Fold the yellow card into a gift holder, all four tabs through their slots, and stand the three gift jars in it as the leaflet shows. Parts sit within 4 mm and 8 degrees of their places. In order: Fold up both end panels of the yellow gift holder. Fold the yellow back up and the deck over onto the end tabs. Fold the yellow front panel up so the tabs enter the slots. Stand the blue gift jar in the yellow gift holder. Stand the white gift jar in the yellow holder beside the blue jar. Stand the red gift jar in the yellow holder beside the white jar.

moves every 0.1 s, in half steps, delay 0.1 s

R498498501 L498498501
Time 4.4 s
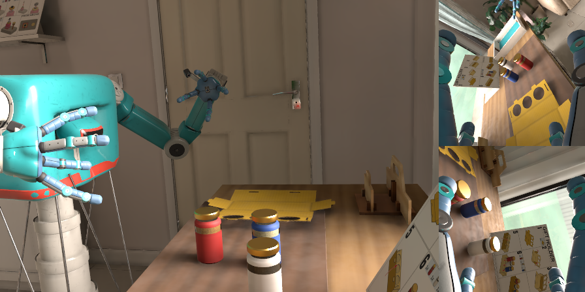C510 R448528411588514545546461421126t500427623i572500623m500572623r428500623e362574418 L487515562481519404403511521126t500573623i573500623m500427623r427500623e455561633

B505500500
B519500500
B533500501
B541500501
R502498499 L502498499 B542500502
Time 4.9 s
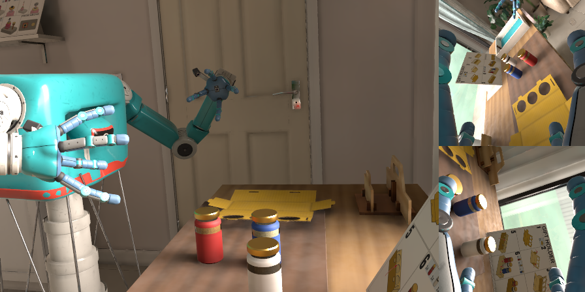C510 R459528409588514544546461421126t500427623i572500623m500572623r428500623e370574416 L497515560481519404403511521126t500573623i573500623m500427623r427500623e463561632

B535500502
B520500502
hold
hold
hold
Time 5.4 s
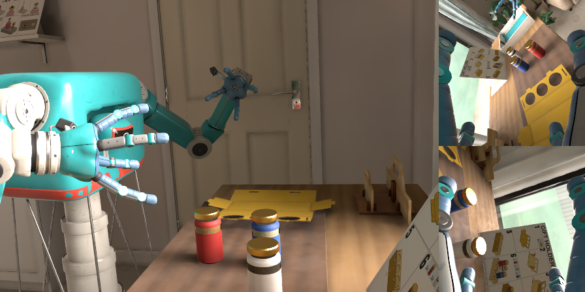C510 R470528406588514545547461421126t500427623i572500623m500572623r428500623e384574412 L508514557481519404403511521126t500573623i573500623m500427623r427500623e477561628

hold
hold
hold
hold
hold
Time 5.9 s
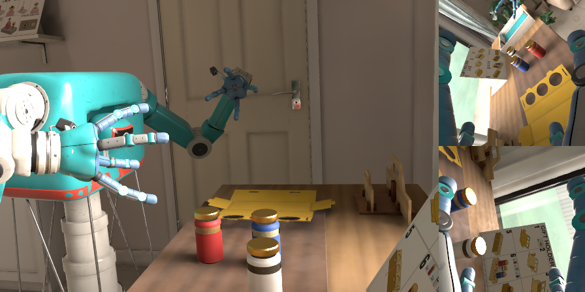C510 R470528406588514545547461421126t500427623i572500623m500572623r428500623e385574412 L508515557481519404403511521126t500573623i573500623m500427623r427500623e477561628

Li502500499r498500499
Li508500496r492500496
Li514500492r486500492
Li519500488r481500488
Li514500491r486500491
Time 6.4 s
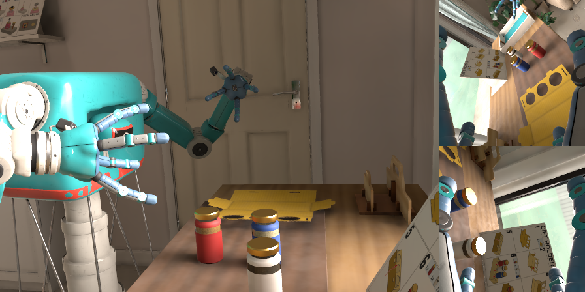C510 R470528406588514545547461421126t500427623i572500623m500572623r428500623e385574412 L508515557481519404403511521126t500573623i582500618m500427623r418500618e477561628

Li511500492r489500492
Li505500496r495500496
Li503500497r497500497
hold
Ri502500499r498500499
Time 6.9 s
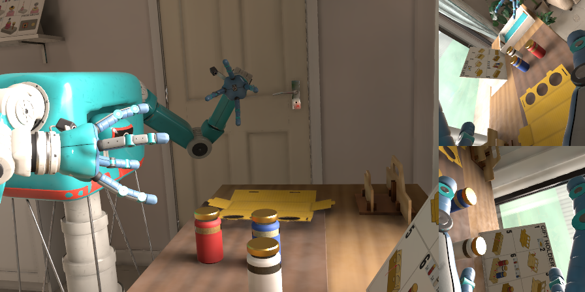C510 R470528406588514545547461421126t500427623i572500623m500572623r428500623e385574412 L508515557481519404403511521126t500573623i595500609m500427623r405500609e477561628

Ri509500496r491500496
Ri512500494r488500494
Ri520500487r480500487 Li500500501r500500501
hold
hold
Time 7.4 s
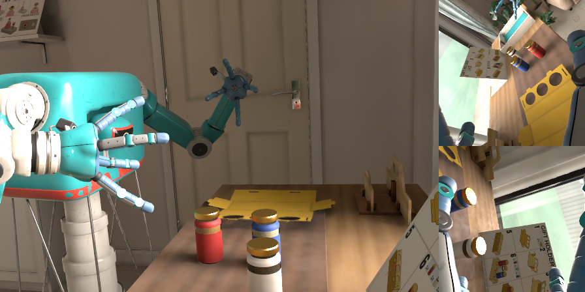C510 R470528406588514545547461421126t500427623i588500615m500572623r412500615e385574412 L508515557481519404403511521126t500573623i597500608m500427623r403500608e477561628

Ri506500496r494500496
hold
Rt500501500m500499500 Lt500499500m500501500
R509500513501502502500t500509500m500491500 L498502496503496501500t500491500i500500499m500509500r500500499
R525502537502504508500t500512500m500488500 L498510487506488504500t500488500m500512500
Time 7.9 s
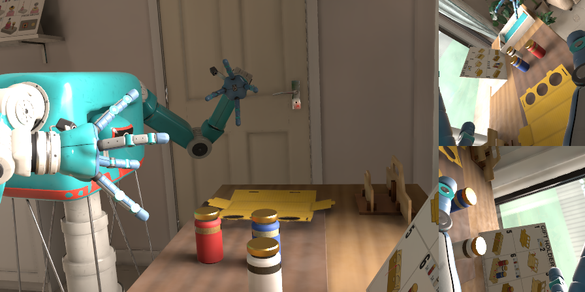C510 R471528406588514545546461421126t500428623i596500608m500571623r404500608e385574412 L508515557482519404403511521126t500572623i596500609m500428623r404500609e477561628

R543506559503506514500t500511500m500489500 L498520479510480506500t500489500i501500499m500511500r499500499
R555508575503508519500t500508499m500490499 L498528474513472507500t500492500m500511500
R562510583503508519500t500506500m500489500e546498497 L499532471514470506500t500494500m500511500
R563512585504508521500t500505500m500489500e559500502 L499532471514470506500t500495500m500511500
R563514585504508521500t500506500m500488500e569496504 L499532471513470509500t500495500m500511500
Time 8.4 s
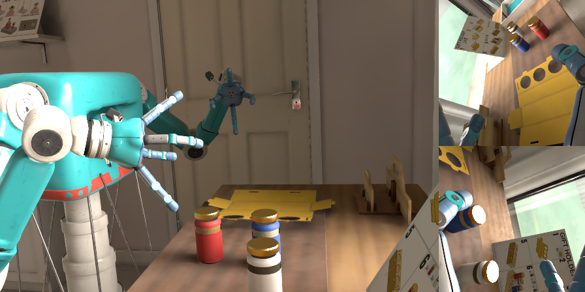C510 R485531425588526539546470417096t500444623i596500608m500553623r404500608e391574412 L509522550502529404400504499096t500556624i597500608m500447624r403500608e473563631

R563516585504508521500t500507500m500489500e578494508 L500532473513470509500t500494500m500511500
R563516585504508521500t500508500m500489500e586494515 L501534475514470506500t500492500m500511500
R563516585504508521500t500508500m500495500e590490524 L501534475514470506500t500492500m500505500
R563516585504510521500t500508500m500495500e590488533 L502534477513470509500t500492500m500505500
R561518586502510521500t500507500e588488541 L503534479513470509500t500493500m500504500
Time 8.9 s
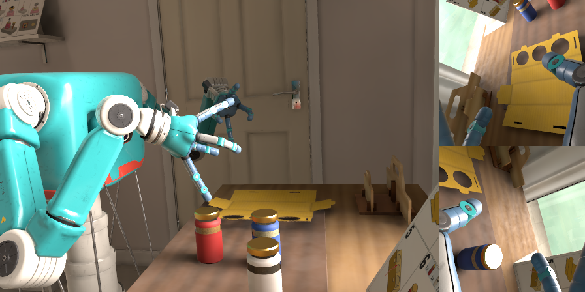C510 R502537448584542534544482412071t500455623i596500608m500540623r404500608e413573416 L510533543526542413404498471072t500546624i596500608m500460624r404500608e472564632

R561520586502508521500e585486549 L503536479515470508500t500500499m500502499
R560520584504508521500t500505500e579486555 L504536480515470508500t500491498i498500502m500515496r502500502
R560522584504508521500m500494499e572484558 L504536482514470506500t500495500i500500501m500501500r500500501
R560526584504508521500t500508498i496500503m500487497r504500503e567482563 L504538487514470506500t500493499i499500501m500509498r501500501
R559530582504508521500t500501500i501500500m500501500r500500499e558478558 L505540488513468509500t500500501i500500499m500494502r500500499
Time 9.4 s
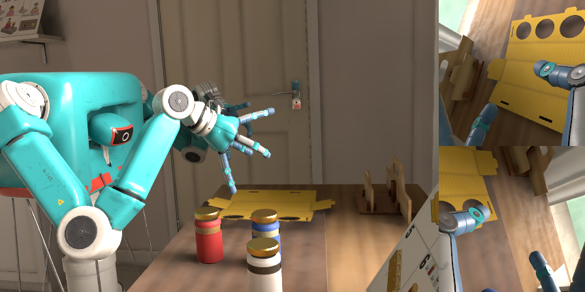C510 R520544472577558528539493408058t500463623i596500609m500535623r404500609e436568430 L512544538545556430417497444055t500536623i596500609m500468622r404500609e474565626

R558536581504508521500i501500499m500504500r499500499e554466536 L506540490513468509500m500495501
R547540572503508514500e541464511 L508538494514474506500i502500498r498500498
R536544558502504508500m500503500r499500500e522482513 L507536496512478505500
R523540542e509496513 L503532496506484504500
R513532530e504496500 L496530496
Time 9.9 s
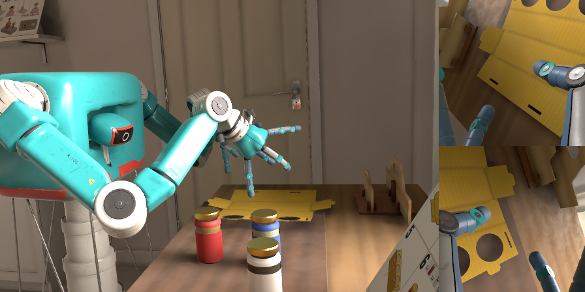C510 R533555491570567525534500406059t500464623i596500608m500536623r403500608e449561439 L515555537556566450434499425059t500537623i594500611m500464623r406500611e476567617

R505520515e503494492 L495522498i503500497r497500497
R501506506e500496496 L497508499
Li502500498
Lr497500497
hold
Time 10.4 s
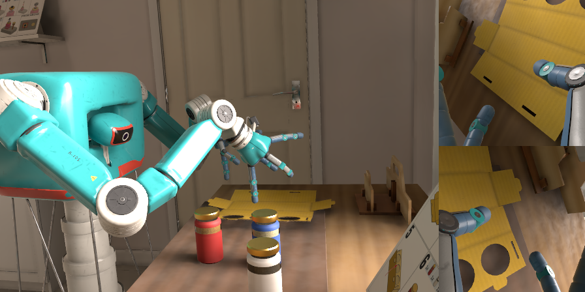C510 R534559494570567525534500406059t500464623i596500608m500536623r404500609e450560439 L514560536557567451435499424060t500537623i594500611m500464623r406500610e473569617

hold
L498496501
R497494499 L498494501
hold
hold
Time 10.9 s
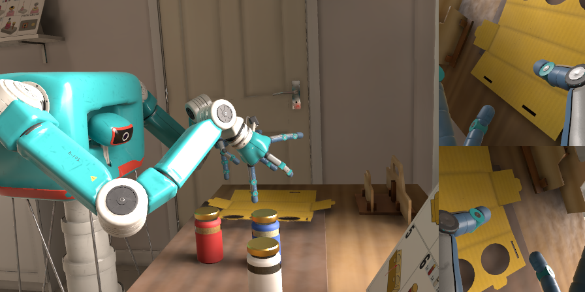C510 R534559494570567526534500406059t500464623i596500608m500536623r404500609e450560439 L514559536556567451435499424060t500537623i594500611m500464623r406500610e473569617

R500502500 L498502501
R503530501500502500500 L500528504502500499500
R505558502 L499554507
R504554503 L498552505
R497536504 L500536500
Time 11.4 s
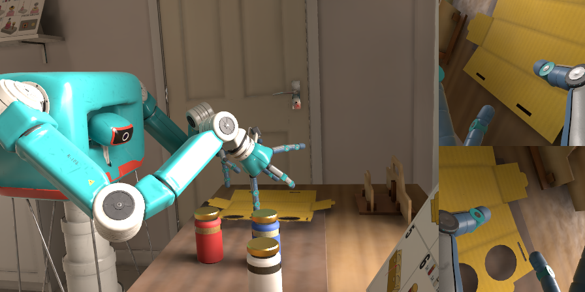C510 R535568494570567525533500406059t500464623i596500608m500536623r404500609e448562439 L514567537557567452435500424060t500537623i594500611m500464623r406500610e470571620

R488516504 L507516496
R480502505 L516502496
R473498504500498500500 L523498502
R467498505500496500500e483516497 L530498505
R453496510500494500500e478520496 L544496507502498499500
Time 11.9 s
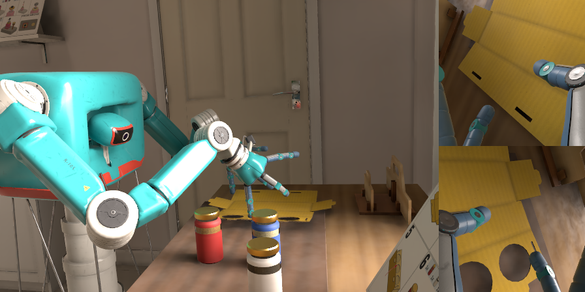C510 R531571495570567526535500406059t500464623i596500608m500536623r404500609e444566438 L519571537557567452435500424060t500537623i594500611m500464623r406500610e468572622

R443496515500494500500e474520493 L559496506
R443496520499492498500e475518495 L568498497
R445498525500492500500 L570498487
R449498528500492500500 L569496477500498500500e531486464
R455496531500492500500 L569496468e533486454
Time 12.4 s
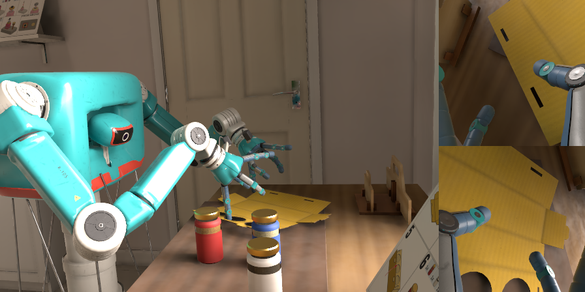C510 R516571500568567530541500409059t500464623i596500608m500536623r404500609e438571437 L536571536557567453436501423060t500537623i594500611m500464623r406500610e475567620

R462498532500492500500 L567498455500498500500e536482446
R470496533500492500500 L564500445e537478439
R475496535500492500500 L559498435e535476431
R481498534500492500500 L550496430499498498500
R487498527500492500500 L537496439
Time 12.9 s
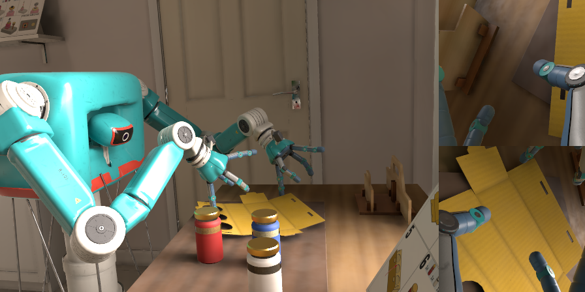C510 R507571509566567535548500412059t500464623i596500608m500536623r404500609e436573440 L555571521557568454437500422060t500537623i594500611m500464623r406500610e485562604

R493494517 L523496457
R496484504 L510486484
R497474495 L502472504
R497460495 L499456507
R498452496 L498452501
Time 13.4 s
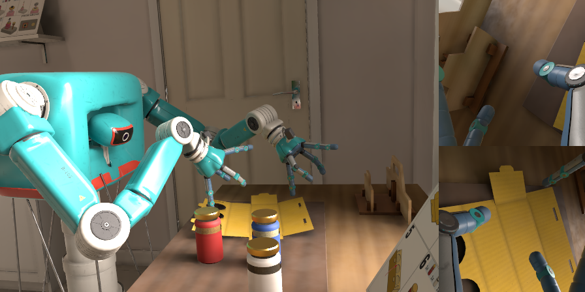C510 R506568512565567537550500413059t500464623i596500608m500536623r404500609e438572441 L559567515558567454438501422060t500537623i594500611m500464623r406500610e489557595

R500466500500498500500 L498468501
R498486501 L498486501
hold
hold
R510494479499504503500e500498496 L494492510501496502500
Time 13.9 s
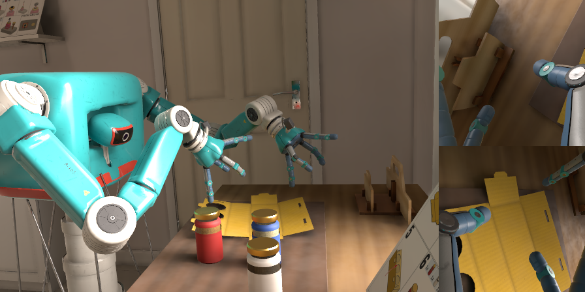C510 R506562511564567538551500414059t500464623i596500608m500536623r404500609e441569441 L559562514558567454438501422060t500537623i594500611m500464623r406500610e491554595

R523490457497506504500e504492485 L485486519503492505500
R534486438496506506500e508484471 L479482526504490507500
R538482425497506508500e509478464 L475478530505488506500
R542482419496508506500e511474463 L472478534505486506500e508484525
R542482419496508506500e509474464 L472478534504486507500e509482527
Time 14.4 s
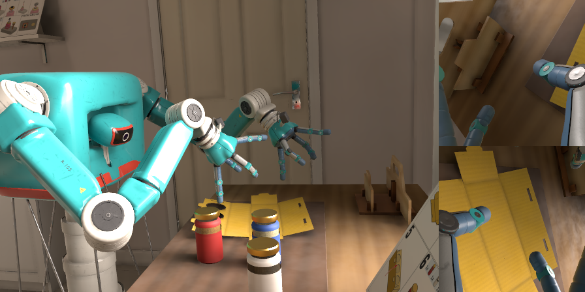C510 R514559496563571533546501411059t500464623i596500608m500536623r404500609e443566436 L554558521558571461445500417060t500537623i594500611m500464623r406500610e491554597

R543482420497508508500e511472468 L472480534504488507500e505490520
R542484419497510508500e512470470 L472482534504488509500e506488521
R542486419495510507500e510470470 L470490535506486508500e508480530
R540488420495508507500e509470473 L471498532505488506500e507480532
R540498420496508506500 L479514529504488507500e504486530
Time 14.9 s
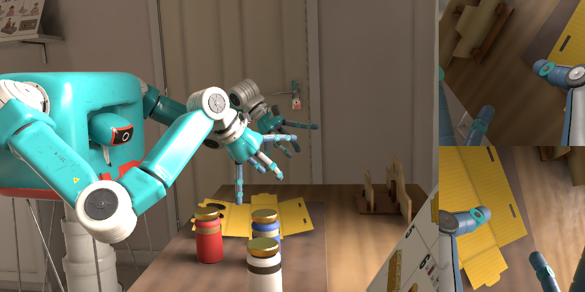C510 R526556473560576525538500407059t500464623i596500608m500536623r404500609e446558427 L547555531558577472456500410060t500537623i594500611m500464623r406500610e493549604

R539508422496508506500 L484528521504490507500
R531524437498506505500 L491532513503492505500
R521536456499504503500 L495530507
R512538474 L496522504501498502500
R505528484 L496514504
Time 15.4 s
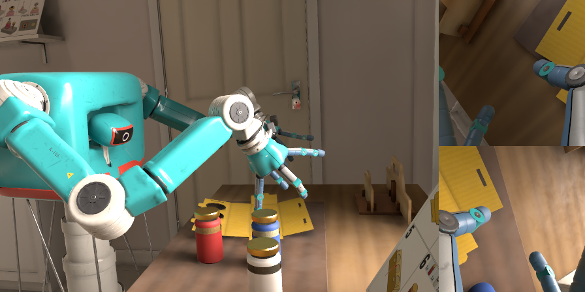C510 R535562456557580520533500406059t500464623i596500608m500536623r404500609e446554422 L544563535556580478462500407060t500537623i594500611m500464623r406500610e492550609

R501514493 L496506502
hold
hold
hold
hold
R509520500500502500500 L510524497499500498500
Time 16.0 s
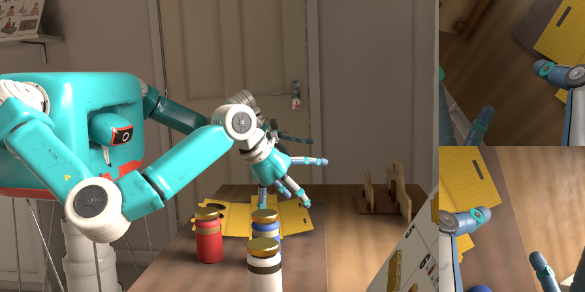C510 R536565455557580520533500406059t500464623i596500608m500536623r404500609e444555421 L544565535555580478462500407060t500537623i594500611m500464623r406500610e492551610

R518540500 L520548495
R514542502e498516514 L515546495
R504530503e495516512 L504530496
R496520502e492512506 L497520499
R498516501 L498516501
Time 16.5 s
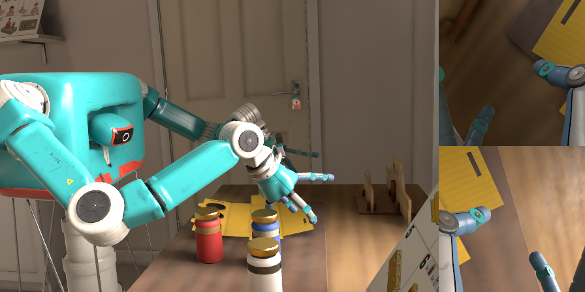C510 R539574455557580519532500405059t500464623i596500608m500536623r404500609e444558423 L547575534556580478463500407060t500537623i594500611m500464623r406500610e490554610

R498508501 L498508501
Rr499500499
Rr499500499
hold
Rr499500499
R500496504r497500497 L498492496
R500494509 L498490492
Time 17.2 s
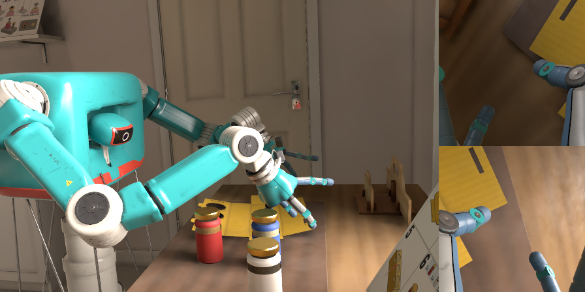C510 R539576455557580519532500405059t500464623i596500608m500536623r405500609e443559424 L547577534556580478462500407060t500537623i594500611m500464623r406500610e489555610

R499494512 L498492487
R500494513r499500499 L498494487
R501486515 L496496493
R501476515r499500499 Lr496500496
R498464519502500495500r499500499
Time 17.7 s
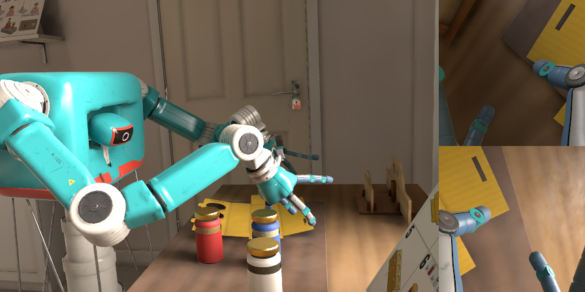C510 R539575458557580519532500405059t500464623i596500608m500536623r403500608e444558425 L547576532556580478462501407060t500537623i594500611m500464623r406500610e490554608

R496456522504500489500r499500499
R495454530506500486500r499500499 Lr496500497
R496460536506502486500e498512514
R496474540506502486500e496518520 L499498498r498500498
R496486542506500486500e494522519 Lr501500500
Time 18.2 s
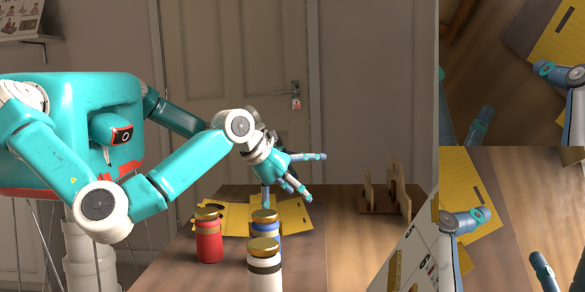C510 R539565465564574522533500405059t500464623i596500608m500536623r403500608e445558426 L547576532556580478462501407060t500537623i594500611m500464623r402500607e490554608

R496496542504500487500
R495500538504502487500
R494504532504502485500 Lr498500499
R494508523504500485500
R491510518506500486500 Lr499500499
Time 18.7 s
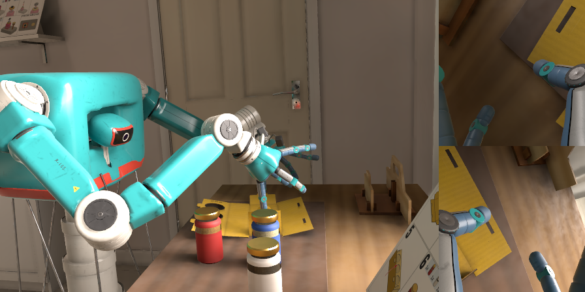C510 R538564475573564524532500405059t500464623i596500608m500536623r403500608e443564431 L547576532556580478462500407060t500537623i594500611m500464623r403500607e490554608

R492512515504500487500 L497496499r503500503
R496516513503500492500r500500499 L497486495r501500501
R498520510r500500499 L499476489r501500500
R499516507r500500499 L498468483
R499510503r499500498 L496462478r501500500
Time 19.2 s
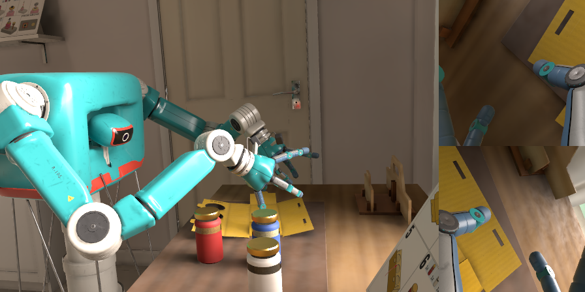C510 R537568479578556527532500405059t500464623i596500608m500536623r404500609e438569433 L547574530556580477462500407060t500537623i594500611m500464623r403500608e491553606

R499508503 L496464469
Rr498500497 L496472464e518472473
Rr498500496 L496484457e516474470
Rr497500495 L496496455r498500498e509486464
Rr496500494 L495504453r498500497e508488467
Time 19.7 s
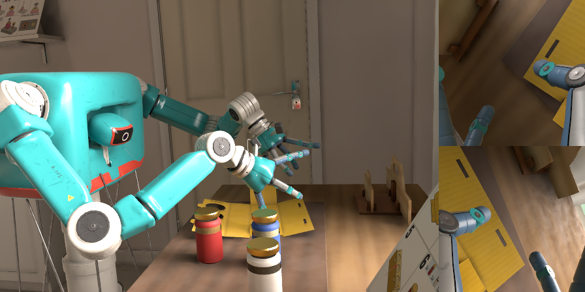C510 R537569480578557526533499405059t500464623i596500608m500536623r406500610e438569433 L546566522556580478462501407060t500537623i594500611m500464623r407500611e495547599

Rr495500494 L496508460r497500496e509482473
Rr494500493 L497512468e504490478
R498502501r493500492 L496514475i503500497r496500495
R497490495r493500491 L496518479r496500495
R497474490r492500490 L497520481i502500498r495500494e499498489
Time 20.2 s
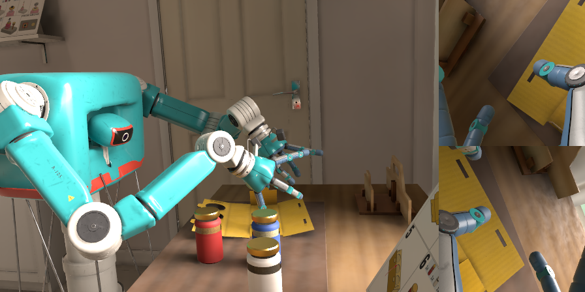C510 R537569480578557526533499406059t500464623i596500608m500536623r405500610e438569433 L545569511556580478462500407060t500537623i594500611m500464623r407500612e497544591

R497464481r492500490 L497520486499500498500r495500494e502492495
R496468478r496500495 L497518490r495500493e501494497
R496476473r501500500e496498487 L497516495i502500498r494500492
R496482469r502500502 L498510496r493500492
R494488470 Lr493500491
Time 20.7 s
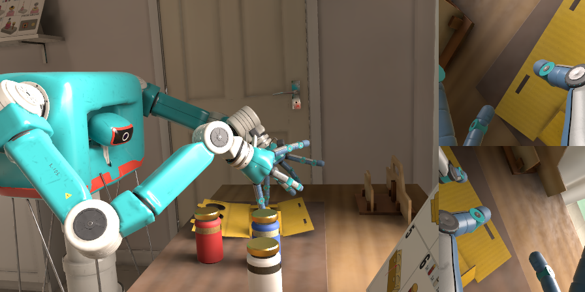C510 R536562474578556527532500405059t500464623i596500608m500536623r401500606e438567429 L544575508556580478463500407060t500537623i593500611m500464623r405500610e497544589

R487492475 Li502500498r492500490
R462494486r499500499 Lr492500489
R439494499 Li502500498r491500489
R439496513 Li502500498r492500489
R455498522r499500499e478520509 Li502500498r493500490
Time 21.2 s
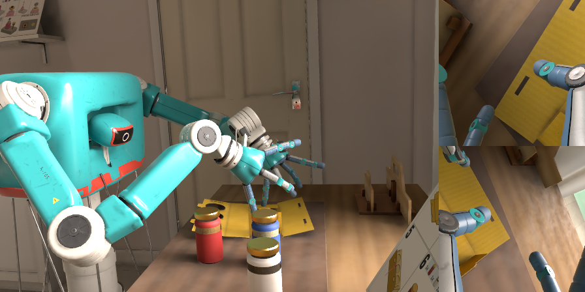C510 R528561469578556527532500405059t500464623i596500608m500536623r404500609e432568424 L545575507556580478462500407060t500537623i591500613m500464623r401500605e497544589

R477498516 Lr494500491
L496498502r496500493
R498496501 L498486505i504500497r497500494
L501474511r497500494
L501468515r498500495
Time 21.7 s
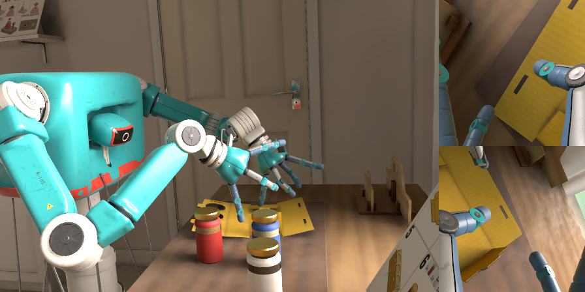C510 R522561472578556527532500405059t500464623i596500608m500536623r405500609e430571425 L544575508556580478462500407060t500537623i590500614m500464623r397500601e497544589

L502468521i503500497r501500499
L502472526i503500497r504500505
L501478529i503500497r505500505
L502486530r504500504
L497490530r503500503
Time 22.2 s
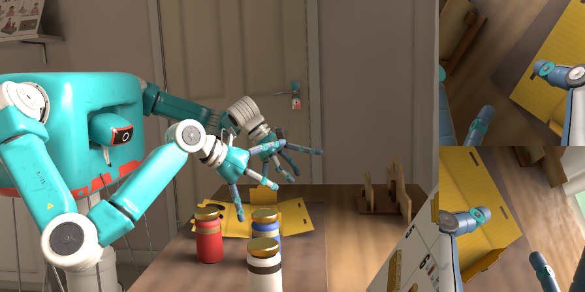C510 R522561472578556527532500405059t500464623i596500608m500536623r405500609e430571425 L545568514556580477462500407060t500537623i593500612m500464623r400500605e498541595

L474494524r502500502
L451494518
L443496506
L447498493
L463498489
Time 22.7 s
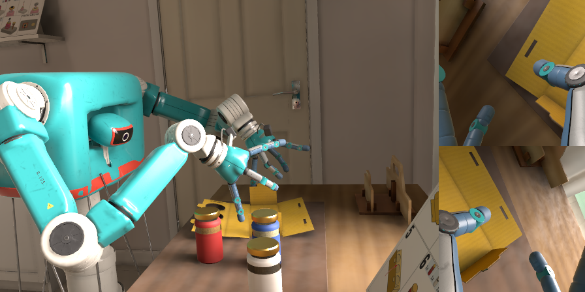C510 R522561472578556527532500405059t500464623i596500608m500536623r405500609e430571425 L537567519556579477462500407060t500537623i593500611m500464623r403500608e497542601

L481498494
hold
hold
hold
R495488521496498502500
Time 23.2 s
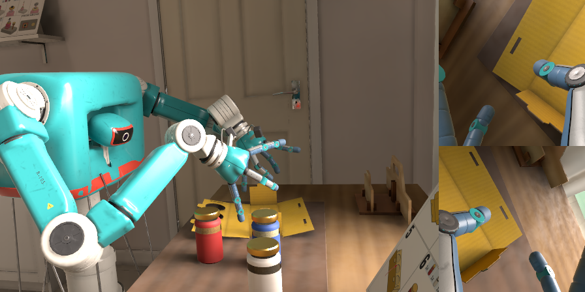C510 R522561472578556527532500405059t500464623i596500608m500536623r405500609e430571425 L532567518556580477463500407060t500537623i593500611m500464623r403500608e497543600

R487480540492494506500
R467488546487488513500 L498496501
R446504540482482518500 L496496497
R434514533479480520500e513490498 L496496487501502502500
R431518528478480522500e509492500 L495496476502504504500
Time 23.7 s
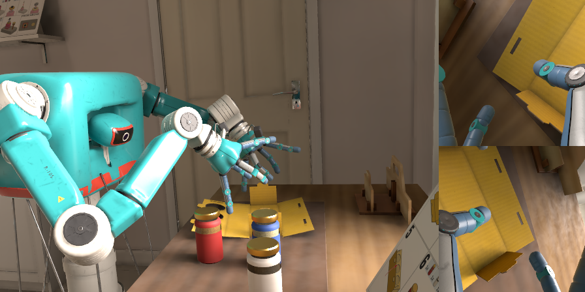C510 R515560481571565527540494409059t500464623i596500608m500536623r405500609e435568426 L532567518556580477462500407060t500537623i593500611m500464623r403500608e497543600

R430522526478480522500e512486492 L496498464503508505500
R431522523479480521500e518470478 L499500458505510506500
R431524523479480521500e523460470 L507504456506512508500
R431524523478480522500e530452474 L517506458504512509500
R431524523478480522500e533452481 L525510465504512509500
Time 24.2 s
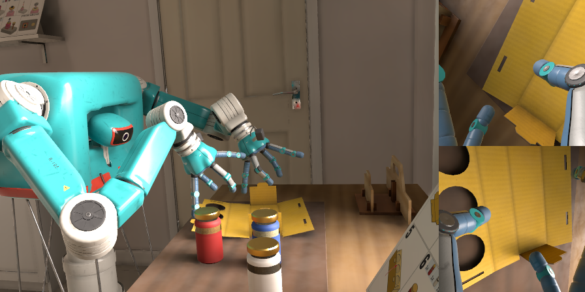C510 R496567488551583523558486420059t500464623i596500608m500536623r405500609e439561422 L532568508550584477455502411060t500537623i593500611m500464623r403500608e498541590

R433524522479480521500e535454489 L527512469504514509500
R440522519480484519500e532460497 L528512470504514509500
R448518517483486515500e529468504 L530512474504512509500
R460514513488488513500e521478505 L530512474506512508500
R471510510494492510500e513486504 L530512474506512508500
